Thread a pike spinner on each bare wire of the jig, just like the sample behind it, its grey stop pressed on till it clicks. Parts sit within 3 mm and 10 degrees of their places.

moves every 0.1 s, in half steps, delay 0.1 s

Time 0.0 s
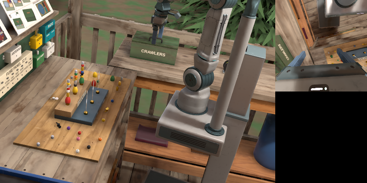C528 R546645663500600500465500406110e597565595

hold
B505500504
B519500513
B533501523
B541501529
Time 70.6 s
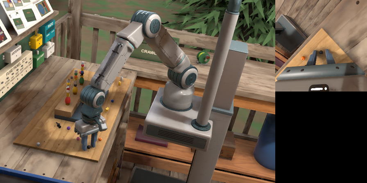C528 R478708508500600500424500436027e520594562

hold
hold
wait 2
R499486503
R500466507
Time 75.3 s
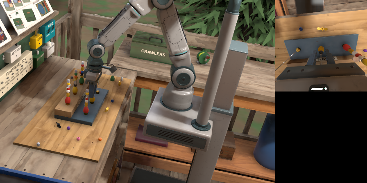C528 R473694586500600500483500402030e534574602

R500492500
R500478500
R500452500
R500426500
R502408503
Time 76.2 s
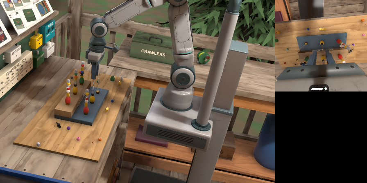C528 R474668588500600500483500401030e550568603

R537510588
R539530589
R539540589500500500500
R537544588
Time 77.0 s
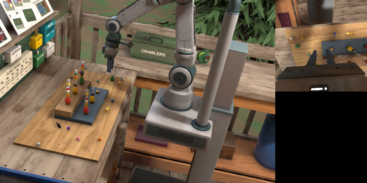C528 R490678626500600500483500401030e558567608

R536546586
R538546585
R538546585
R536546582
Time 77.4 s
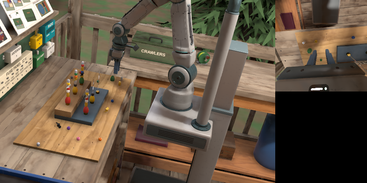C528 R499689644500600500483500401030e553568614

R532546575
R524538556
R513530532
R505520511
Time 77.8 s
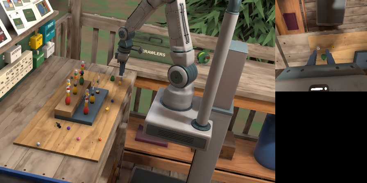C528 R506698660500600500483500401030e548571624

hold
hold
hold
R500516500
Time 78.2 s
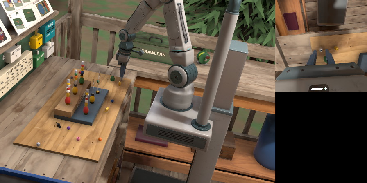C528 R506701662500600500483500401030e546572626

R500530500
R500530500
R500522500
R502514499
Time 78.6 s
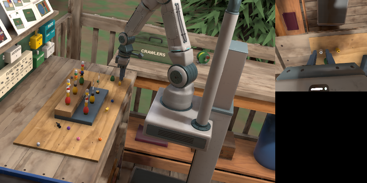C528 R506706662500600500483500401030e543574628

R500508500
hold
R500500500
R500500500500500500470
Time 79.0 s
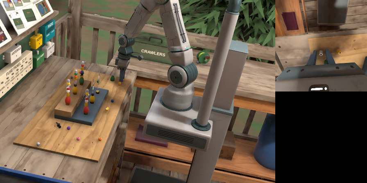C528 R506708662500600500483500401030e542575629

hold
hold
hold
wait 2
R499486498
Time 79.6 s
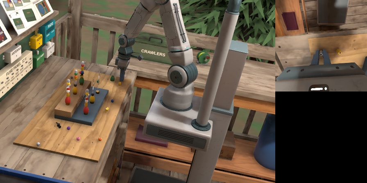C528 R506708662500600500483500401012e541575629

R497468492
R490446473
R481432455
R472432437
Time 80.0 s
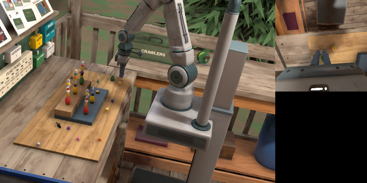C528 R505699658500600500483500402012e546572625

R467438426
R465446420
R465450416
R463456412
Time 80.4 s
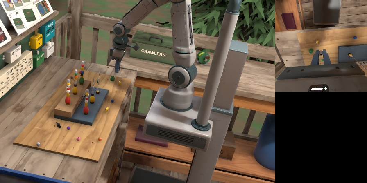C528 R497686641500600501483501402012e554568613

R460460412
R460464412
R461466411
R460470409
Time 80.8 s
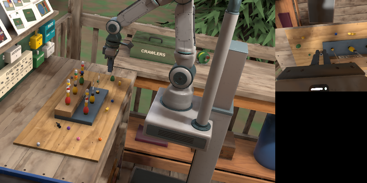C528 R489677622500600501483501402012e558567607

R459472407
R459476407
R459478407
R461484413
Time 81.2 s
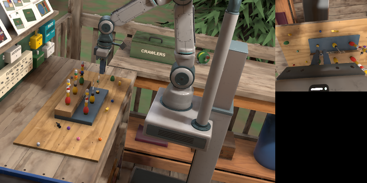C528 R480671602500600501483501402012e556567604

R465492423
R477502446
R487506468
R494506487
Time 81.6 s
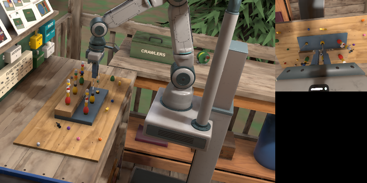C528 R473670587500600500483500402012e549569602

hold
hold
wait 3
R499500503
hold
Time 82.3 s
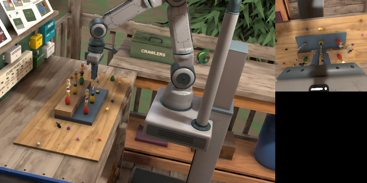C528 R473671586500600500483500402012e548569602

hold
hold
R500504500
R500510500
R500512500
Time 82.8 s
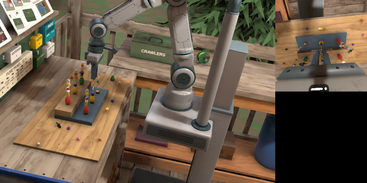C528 R473671586500600500483500402012e547569602

R500512500
R500514500
R500520500
R500536500
